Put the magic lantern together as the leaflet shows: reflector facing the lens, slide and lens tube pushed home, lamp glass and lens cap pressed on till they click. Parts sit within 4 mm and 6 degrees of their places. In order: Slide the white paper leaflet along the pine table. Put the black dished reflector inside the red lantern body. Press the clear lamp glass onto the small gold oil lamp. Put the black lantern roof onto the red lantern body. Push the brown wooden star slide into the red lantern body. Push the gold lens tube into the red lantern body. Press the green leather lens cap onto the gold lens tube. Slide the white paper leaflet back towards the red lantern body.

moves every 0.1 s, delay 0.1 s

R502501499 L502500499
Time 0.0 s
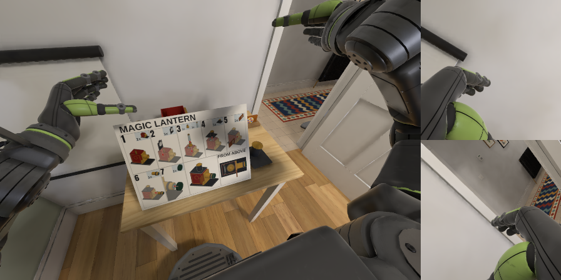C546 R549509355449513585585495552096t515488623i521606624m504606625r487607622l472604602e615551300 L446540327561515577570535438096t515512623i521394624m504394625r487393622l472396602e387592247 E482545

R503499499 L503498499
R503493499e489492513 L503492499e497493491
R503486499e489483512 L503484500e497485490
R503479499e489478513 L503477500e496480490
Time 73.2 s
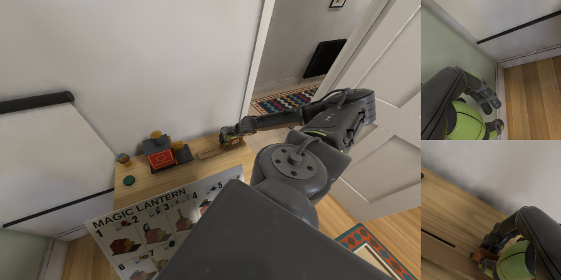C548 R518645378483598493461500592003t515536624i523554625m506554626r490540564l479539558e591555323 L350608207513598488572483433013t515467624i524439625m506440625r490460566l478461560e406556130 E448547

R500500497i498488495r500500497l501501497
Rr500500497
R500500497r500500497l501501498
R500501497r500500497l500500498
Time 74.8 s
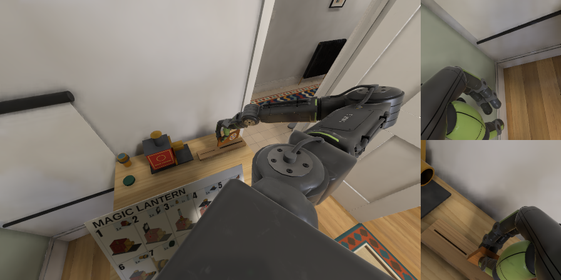C548 R512627368486598489439500579002t516536624i524553625m508553625r490543556l478542551e596549317 L350608207513598488572483433013t515467624i524439625m506440625r490460566l478461560e406556131 E448547

R484494471499482500500
R484496470500482500500
R484497470500482500500e493505511
R484498470500482500500
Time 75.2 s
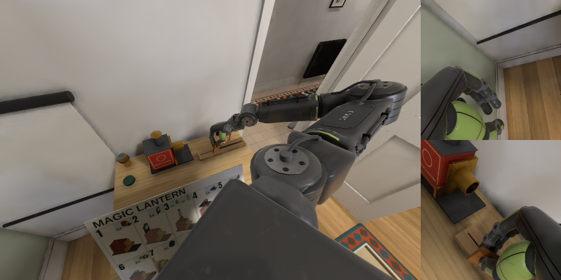C548 R505625356490598485420501560002t516536624i524553625m508553625r490543556l478542551e595548318 L350608207513598488572483433013t515467624i524439625m506440625r490460566l478461560e406556131 E448547

R483499470500482500500
R484501471500482500500
R483501471500482501500
R482502470500482500500
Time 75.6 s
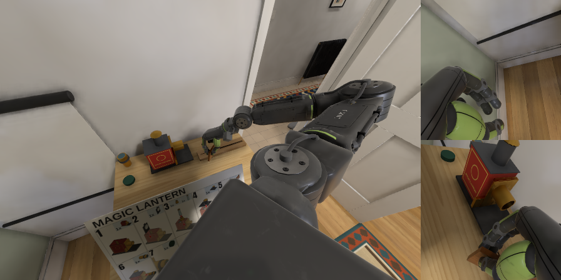C548 R498625344494598483406500535002t516536624i524553625m508553625r490543556l478542551e592549322 L350608207513598488572483433013t515467624i524439625m506440625r490460566l478461560e406556131 E448547

R482503470500482500500
R482503471499482500500
R482503472499482500500t503525490m497486493
R481503472500482500500
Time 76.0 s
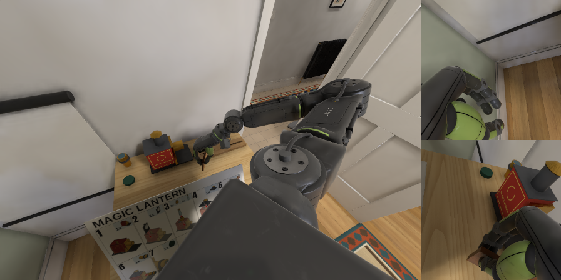C548 R490626332499598481400501508002t516536624i524553625m509554625r490543556l478542551e585551329 L350608207513598488572483433013t515467624i524439625m506440625r490460566l478461560e406556131 E448547

R480504472500482500500
R478504474500482500500
R477504476500482501500
R477504479500483501500
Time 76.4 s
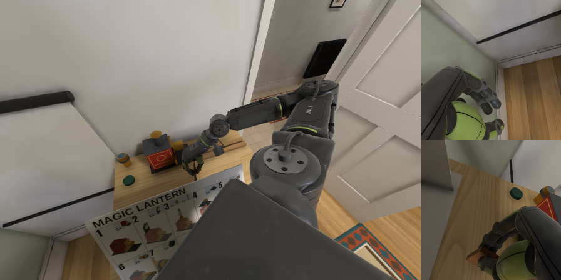C548 R481628322504598481402500480002t517536624i525553625m509553626r490543556l478542551e574556339 L350608207513598488572483433013t515467624i524439625m506440625r490460566l478461560e406556130 E448547

R477504484500485500500
R480503489500488500500t503526489i497490496m496486492
R486501493501491500500e476504511
R492500495501495500500
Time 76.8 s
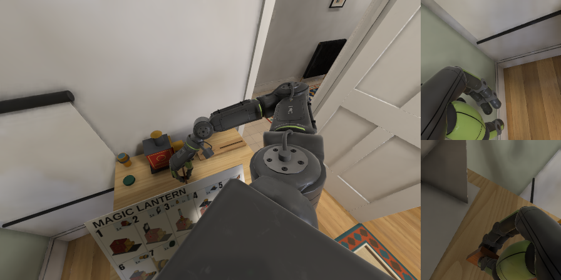C548 R473629318507598483408500462002t517536624i524554625m508553626r490543556l478542551e562560345 L351608207513598488572483433013t515467624i524439625m506440625r490460566l478461560e406556130 E448547

R497500496
hold
hold
hold
hold
